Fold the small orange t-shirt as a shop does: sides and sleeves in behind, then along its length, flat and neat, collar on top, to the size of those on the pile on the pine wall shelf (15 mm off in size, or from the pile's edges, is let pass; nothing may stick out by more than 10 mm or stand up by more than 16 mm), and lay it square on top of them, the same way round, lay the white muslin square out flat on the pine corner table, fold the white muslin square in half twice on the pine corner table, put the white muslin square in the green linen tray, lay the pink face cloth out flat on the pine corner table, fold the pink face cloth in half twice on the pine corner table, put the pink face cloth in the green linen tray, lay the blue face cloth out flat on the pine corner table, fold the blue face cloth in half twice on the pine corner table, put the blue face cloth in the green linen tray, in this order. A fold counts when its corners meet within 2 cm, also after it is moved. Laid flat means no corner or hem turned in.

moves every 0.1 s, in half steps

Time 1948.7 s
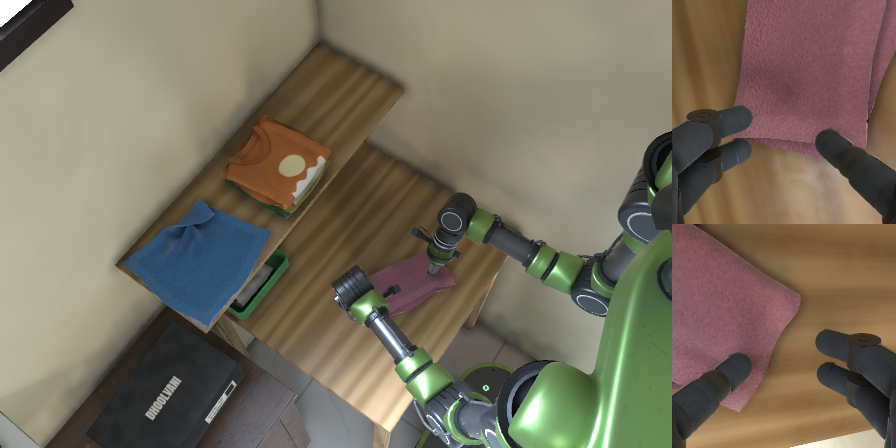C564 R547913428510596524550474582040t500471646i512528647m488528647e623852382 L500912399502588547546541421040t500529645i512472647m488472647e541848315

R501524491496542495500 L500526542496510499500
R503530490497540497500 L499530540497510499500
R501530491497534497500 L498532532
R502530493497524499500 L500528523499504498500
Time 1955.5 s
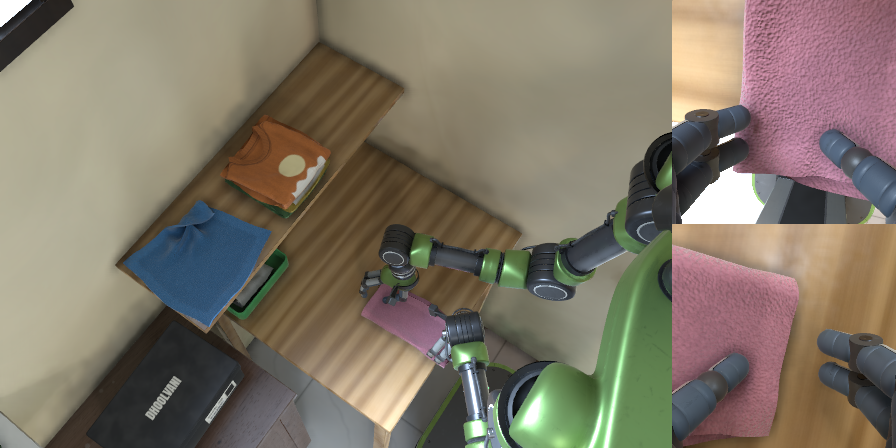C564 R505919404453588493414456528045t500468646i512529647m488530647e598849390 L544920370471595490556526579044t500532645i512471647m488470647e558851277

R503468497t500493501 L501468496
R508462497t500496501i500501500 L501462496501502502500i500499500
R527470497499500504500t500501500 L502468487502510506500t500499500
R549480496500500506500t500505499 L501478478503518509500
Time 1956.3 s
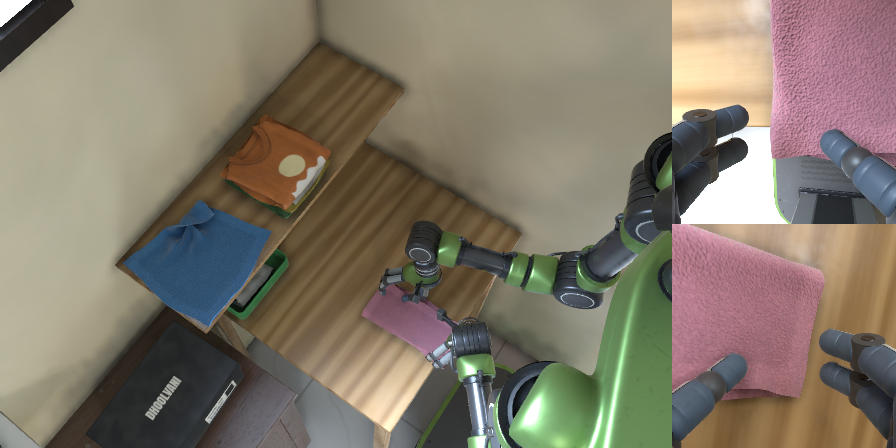C564 R518913403448585493417452528045t500468645i512530647m488530647e613852386 L543913365462593498567529569045t500532646i512470647m488470647e559849269

R581496496499502509500 L497494467505532513500
R580496494499502509500 L497494467505532513500
R580498494499502509500 L497494467505530513500
R580498494499502509500 L499494466505532513500
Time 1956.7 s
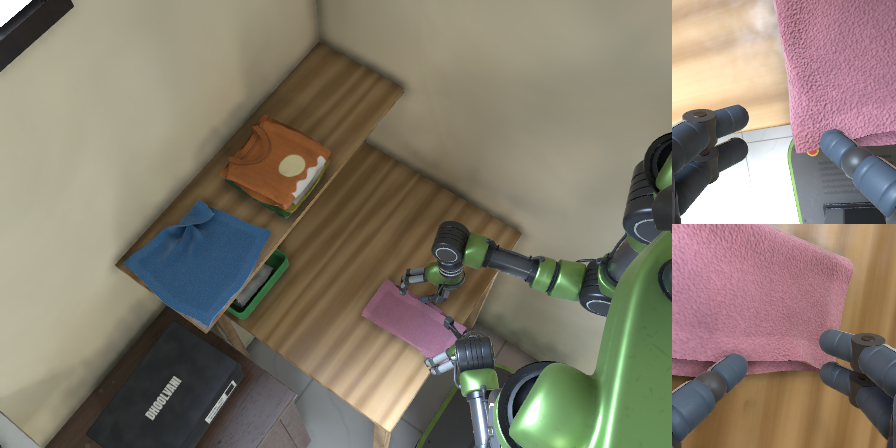C564 R531912402444583492420448529045t500468645i512530647m488530647e626852381 L543912360456590507576532557045t500532646i512470647m488470647e559847262

R580498492499502511500 L499496466505532515500
R576498489499502511500 L500498470505532515500
R570500482499502511500 L502500476505534515500
R561502475499502509500 L507502483505534515500
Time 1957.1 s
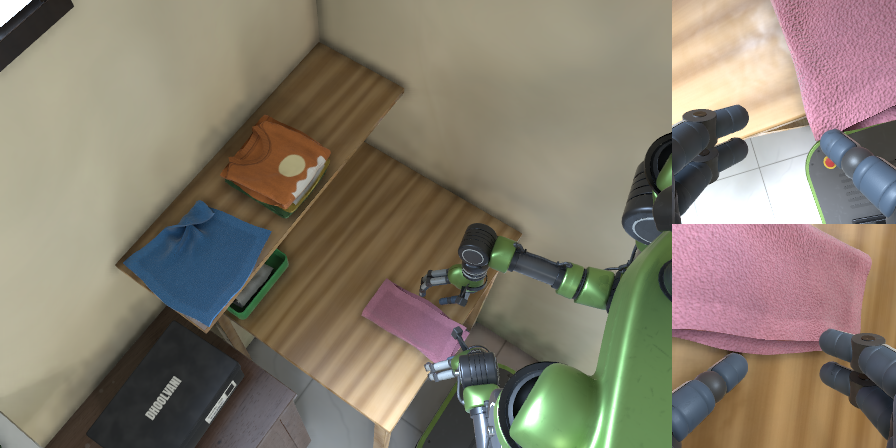C564 R541912401440580493423444530045t500468645i512530647m488530647e639850375 L542912356452586516581536546045t500532646i512470647m488470647e558844254

R555506469499502509500 L509504489505536515500
R552508466499502511500 L512506492506536517500
R548508462499502511500 L513508494506538517500
R548508462499502511500 L513508494506538517500
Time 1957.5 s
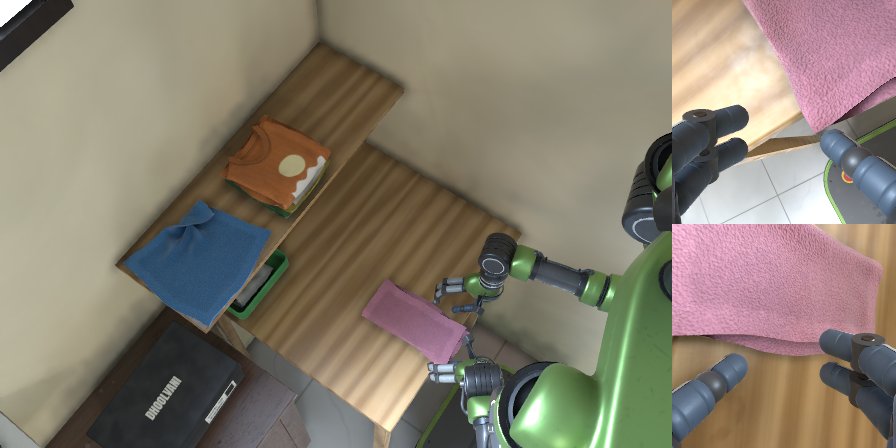C564 R549913396436576493426441531045t500468645i512530647m488530647e650847371 L544913355449581529585543530045t500532646i512470647m488470647e556841250

R548508460499502511500 L513508495506538517500
R546508461498502511500 L513510494505538515500
R546508461498502511500 L513510495505538515500
R546508461498502511500 L513510495505538515500
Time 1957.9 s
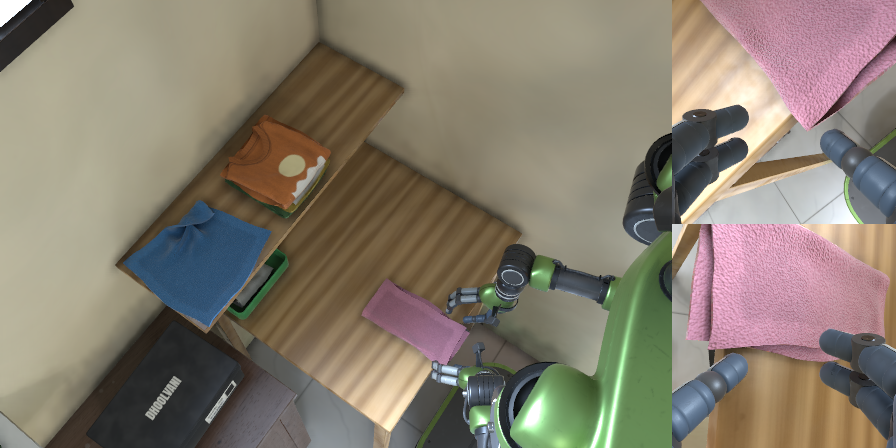C564 R557914389431572493430436533045t500468645i512530647m488530647e659843368 L546914355450575543586550512045t500532646i512470647m488470647e554840246

R546508461499502511500 L513508495506538517500
R546508461499502511500 L511508496506536517500
R543510464499500511500 L511510496506536517500
R538512468498502511500 L509512497505536515500
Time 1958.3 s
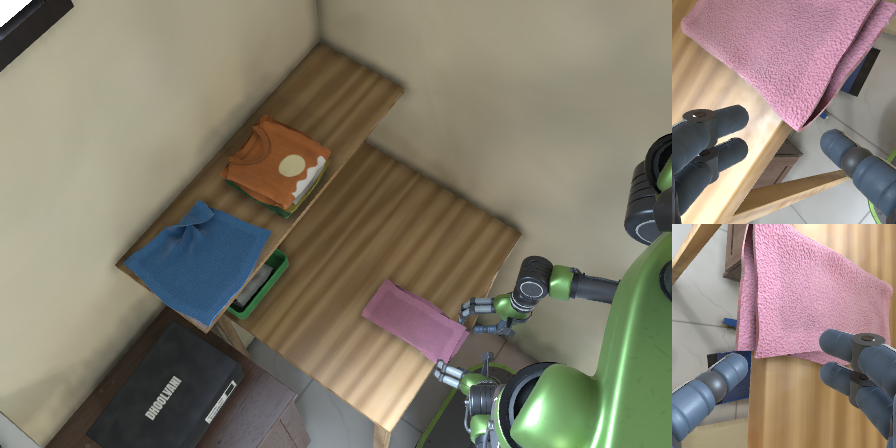C564 R564916383427568494435432534045t500468645i512530647m488530647e669838367 L548915354453569555581558497045t500532646i512470647m488470647e552838244

R527514474498502511500 L508514499505536515500
R514516480498502511500 L506516504505536515500
R504520486499502511500 L503520508505536515500
R497522491499502511500 L499522511505536515500
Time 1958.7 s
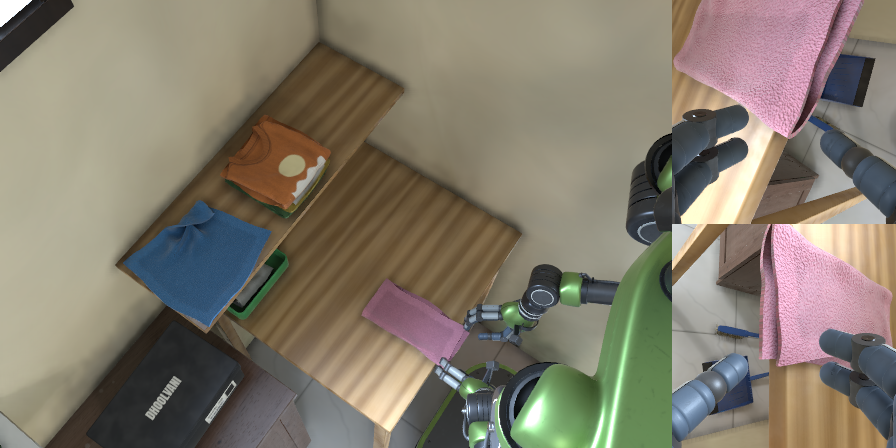C564 R566918380423563494439429535045t500468645i512530647m488530647e674835368 L549918355459564566574565483045t500532646i512470647m488470647e553837242

R493524492499502509500 L500524513505536515500
R490524495499502509500 L500524513505536515500
R488522496499502509500 L500524513505536515500
R488522496498500511500 L499524511505534515500
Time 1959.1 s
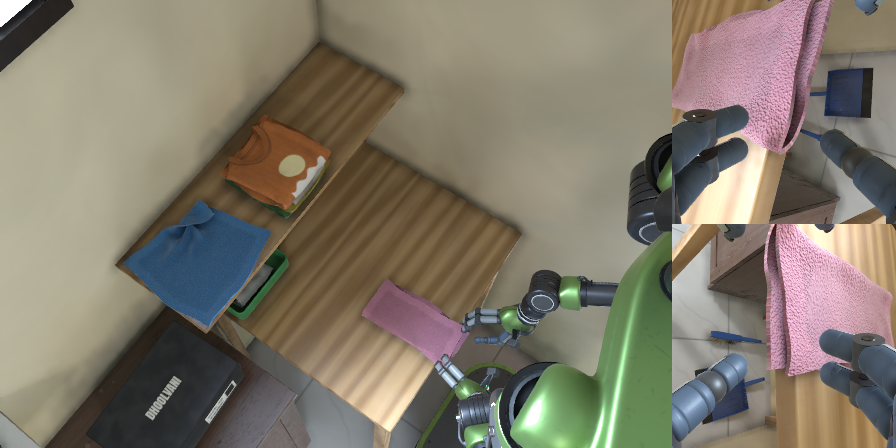C564 R564922379419559494443426536045t500468645i512530647m488530647e673835371 L549922357468559575564571472045t500532646i512470647m488470647e559838244

R488522496498500511500 L499522511505534515500
R490522495499502511500 L499522511505534515500
R492516496 L499516509
L499510504502514506500
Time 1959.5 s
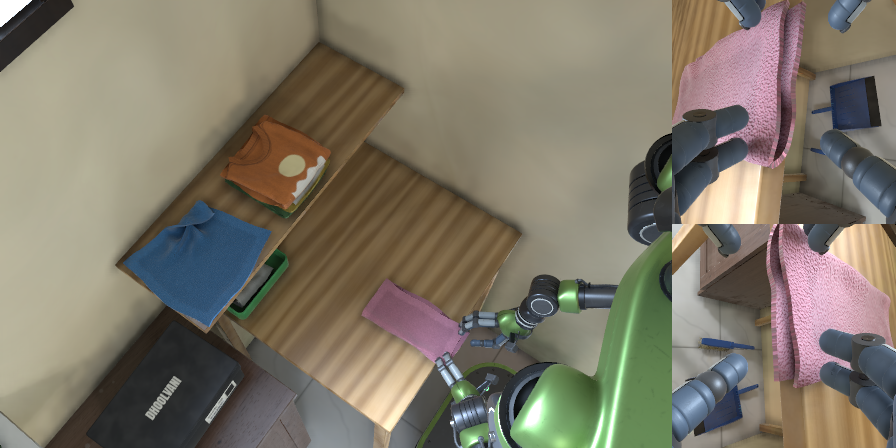C564 R563925378416555495448423537045t500468645i512530647m488530647e672836372 L549925359476555580554576464045t500532646i512470647m488470647e564839246

hold
hold
L500500500
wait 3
L499500503
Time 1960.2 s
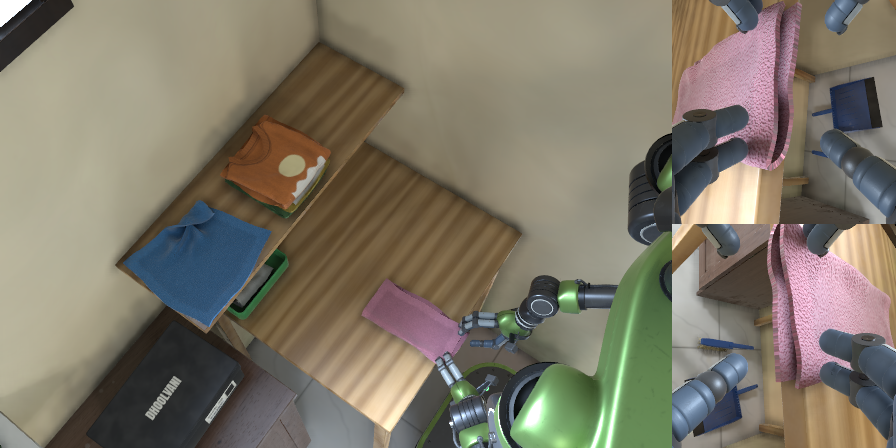C564 R563925378416554495448423537045t500468645i512530647m488530647e672836373 L549925359477554581553577463045t500532646i512470647m488470647e565839246

R498502501
hold
hold
hold
R489500506 L489500506
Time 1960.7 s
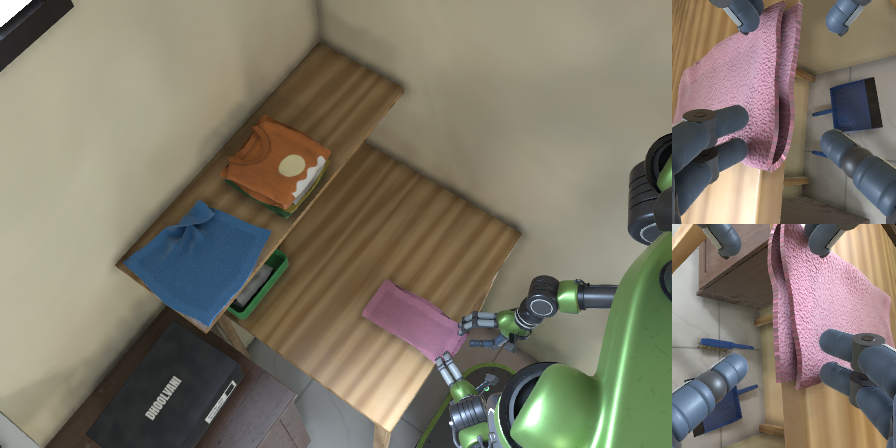C564 R562925378416554495448423537045t500468645i512530647m488530647e672837373 L549925359477554581553577463045t500532646i512470647m488470647e565839246

R481500513 L481500513
R472500518 L472500518
R470500523 L471500520
R468498524 L469498521
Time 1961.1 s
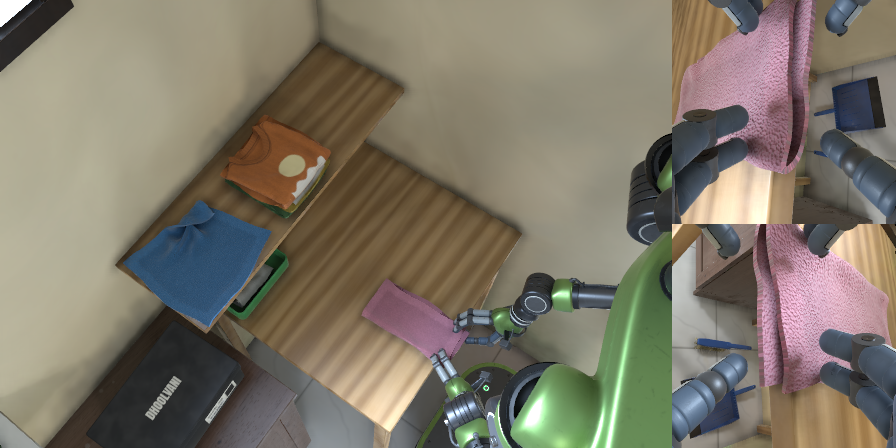C564 R560925380416554495448423537045t500468645i512530647m488530647e669838370 L546925361477554581553577463045t500532646i512470647m488470647e569841250

R470498523 L471498520
R476494517 L478494516
R487490511 L486490509
R493486504 L494486506
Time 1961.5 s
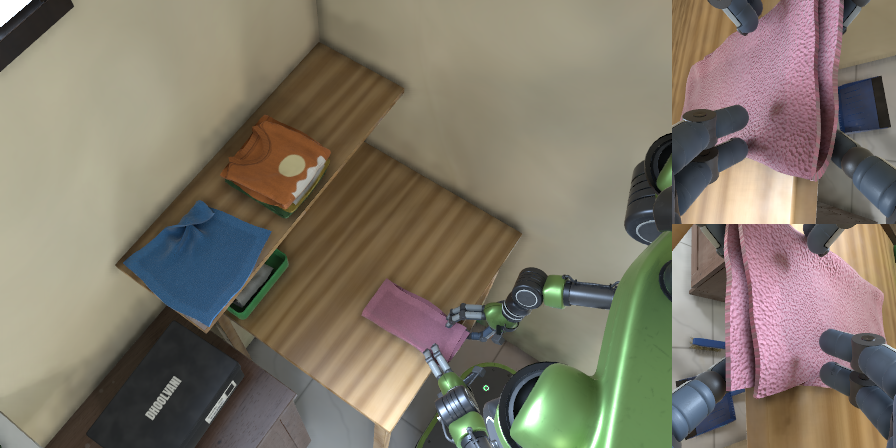C564 R555925383416554495448423537045t500468645i512530647m488530647e665840369 L542924364478554581553577463045t500532646i512470647m488470647e571842253

R496484501 L497484503
R498482501 L498484501
R498482501 L498482501
R497480503 L498482501
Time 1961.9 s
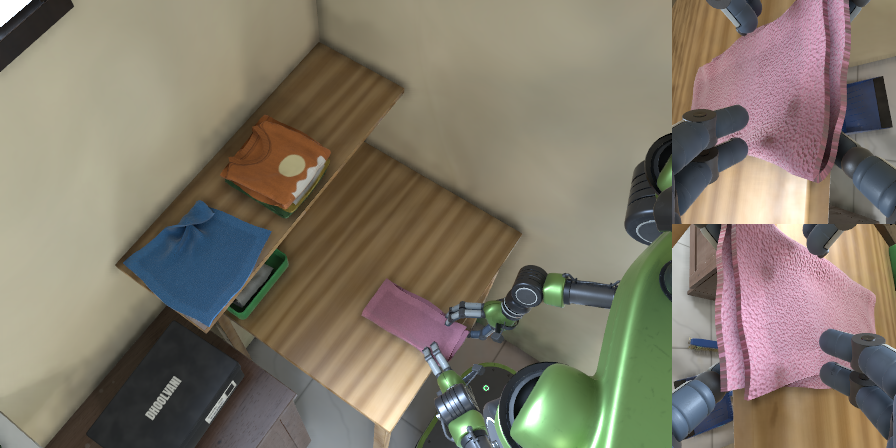C564 R555922384416554495448423537045t500468645i512530647m488530647e665840368 L542922364477554581553577463045t500532646i512470647m488470647e572842253

R497480503 L497480503
R497480503 L497478503
R497480503 L497480503
L496484501
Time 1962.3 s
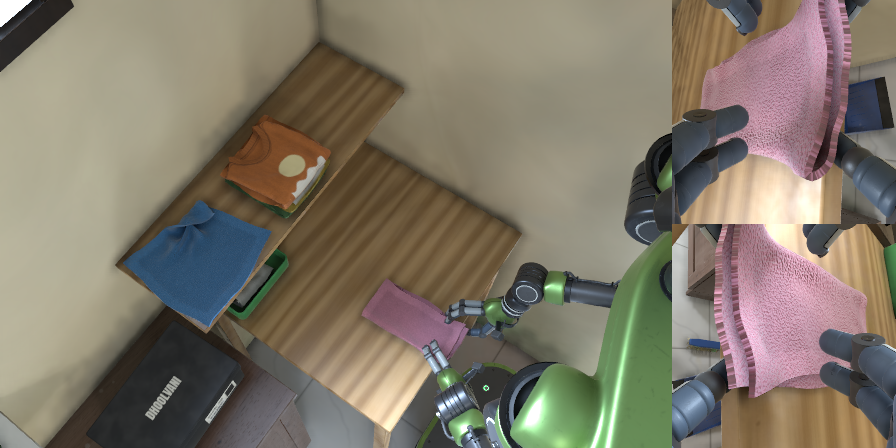C564 R554919384416555495448423537046t500468645i512530647m488530647e666840368 L541919365477554581553577463045t500532646i512470647m488470647e573841252

R498490501 L498492501
hold
R498498501t500502500
Rt500501500
hold
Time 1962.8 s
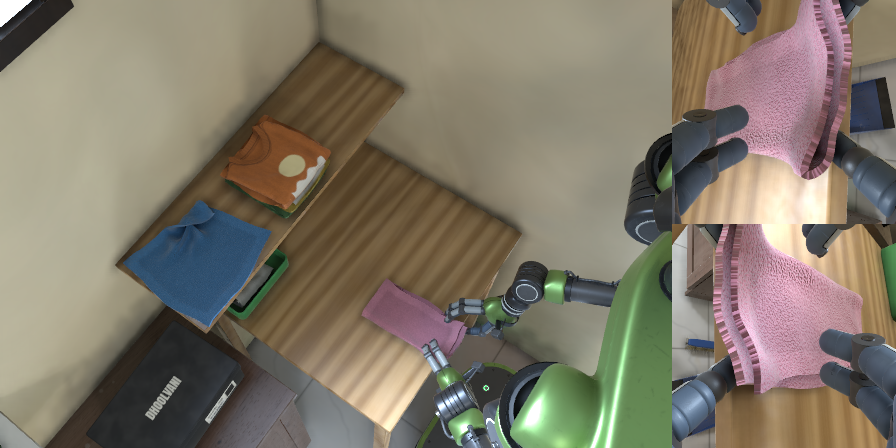C564 R554918384416554495448423537045t500469645i512530647m488530647e666839368 L541918365477554581553577463045t500532646i512470647m488470647e573841252

hold
R502502499t500504500i500495500m500496500 L502502499t500496500i500504500m500505500
R503504497t500505500m500495500 L504504499t500495500i500505500
R503506497i500495500m500495500 Lt500495500i500505500m500505500
R505506496t500505500i500495500m500495500 L503506497t500495500i500505500m500505500
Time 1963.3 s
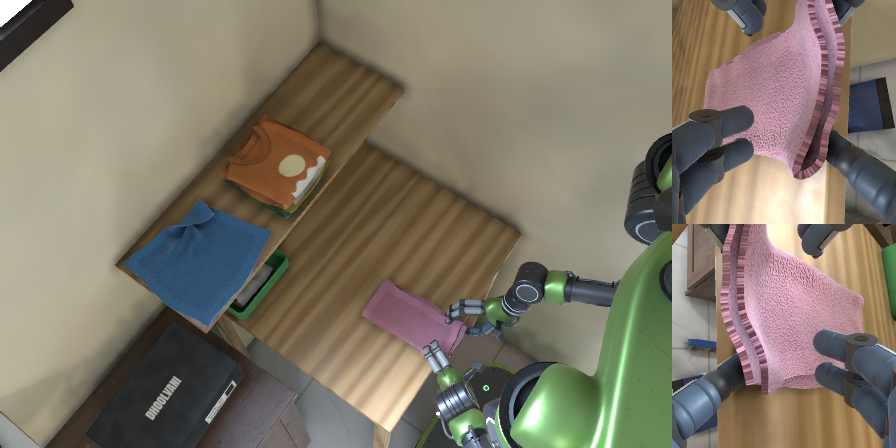C564 R554918384416554495448423537036t500473645i512526647m488526647e666839368 L541918365477554581553577463037t500528646i512474647m488474647e573841252

R505506496t500505500i500495500m500495500 L505506496t500495500i500505500m500505500
R505506496i500495500m500495500 L505506496t500495500i500505500m500505500
R504506499t500505500i500495500m500495500 L505506496t500495500i500505500m500505500
R504506499t500504500i500495500m500495500 L503506497t500495500i500505500m500505500
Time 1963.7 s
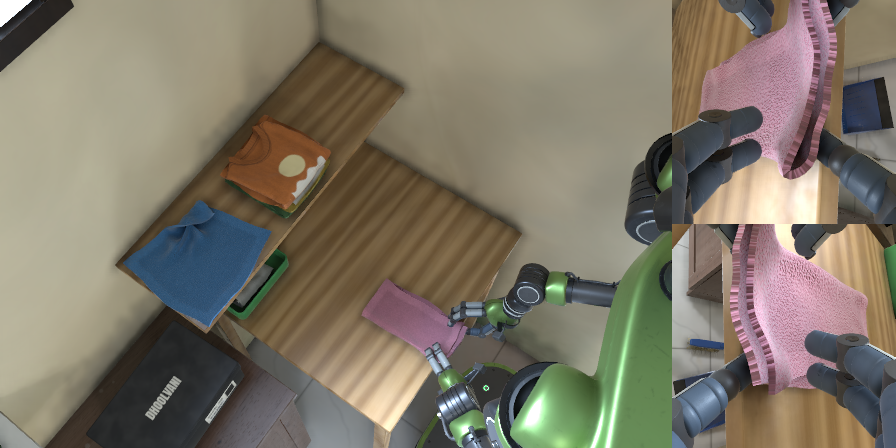C564 R555919383416554495448423537026t500478645i512521647m488521647e667839368 L542919364478554581553577463026t500522646i512479647m488479647e572841251

R504506499t500504500i500495500m500495500 L503506497t500495500i500505500m500505500
R505506496t500505500i500495500m500495500 L503506497t500495500i500505500m500505500
R505506496i500495500m500495500 L505506496t500495500i500505500m500506500
R505506496t500504500i500495500m500495500 L505506496t500495500i500505500m500506500
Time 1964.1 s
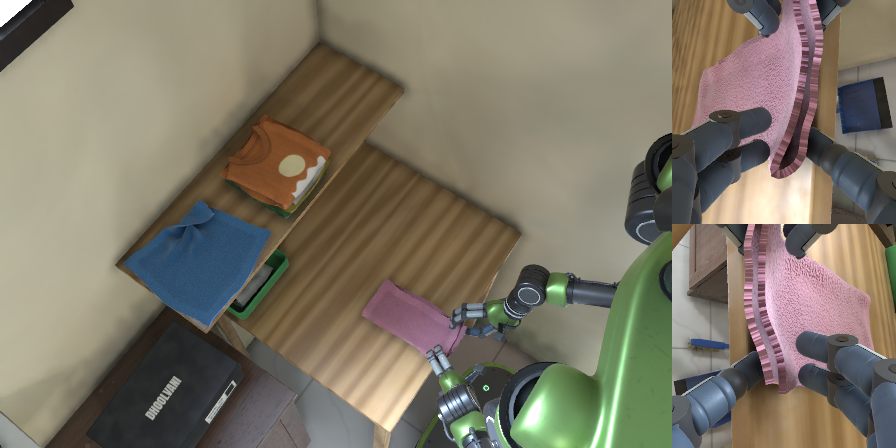C564 R556920383416554495448423537015t500483645i512515647m488515647e667839368 L542920364477554581553577463015t500517646i512484647m488485647e572841251

R503506497t500505500i500495500m500495500 L506506498t500495500i500505500m500506500
R503506497i500495500m500495500 L506506498t500495500i500505500m500506500
R503506497t500505500i500494500m500495500 L504506499t500495500i500505500m500506500
R503506497t500505500i500494500m500494500 L503506497t500494500i500506500m500506500
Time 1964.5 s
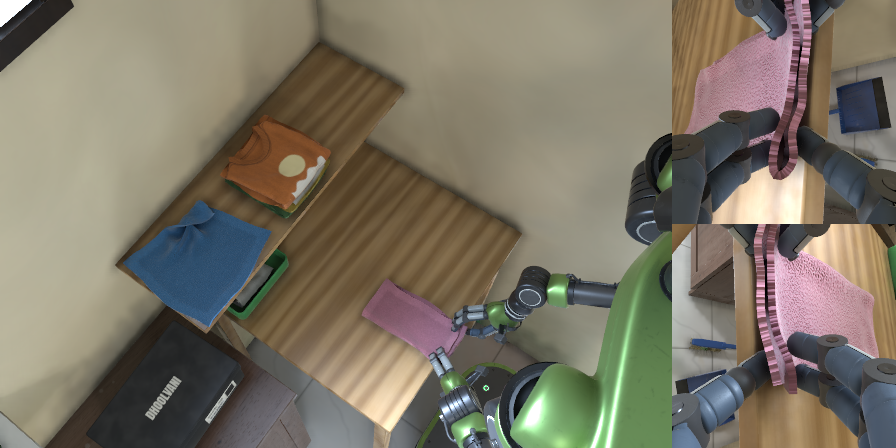C564 R556921383416554495448423537006t500487645i512510647m488510647e667839369 L543921363477554581553577463005t500512646i512489647m488491647e571841251

R504504499t500505500i500494500m500494500 L503506497t500493499i500506499m500507499
R504504499t500505500i500493499m500493499 Lt500497499i500507499m500508499
Rt500502499i500492499m500492499 Li500507499m500504498
Rt500503498i500496498m500496498 L502502499i500507499
